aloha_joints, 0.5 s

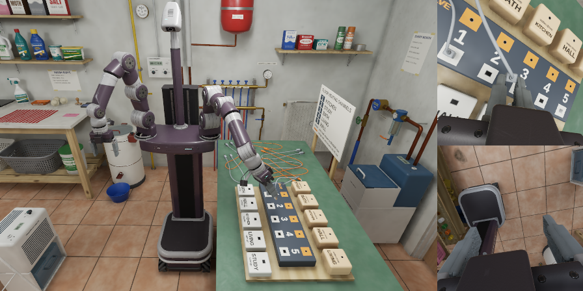R joints 31 6 0 136 0 39 -31, 285 -324 194, 0 0 -100, 0 -100 0, 94. L joints 21 16 64 40 141 -48 -63, 510 475 145, 9 54 -83, 90 32 31, 15. Torso joints 771. Base. Camera 1330 242 823, -88 0 -48, -1 100 1
[0.368, 0.284, 1.121, 0.691, 2.458, -0.845, -1.108, 0.16, 0.543, 0.097, -0.005, 2.371, -0.001, 0.676, -0.543, 1.00, 0.771, 0.000, 0.000, 0.000]

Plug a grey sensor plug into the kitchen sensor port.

[0.200, 0.631, 0.822, 0.593, 2.565, -1.078, -1.453, 0.00, 0.545, 0.095, -0.005, 2.373, 0.000, 0.677, -0.545, 1.00, 0.771, 0.000, 0.000, 0.000]
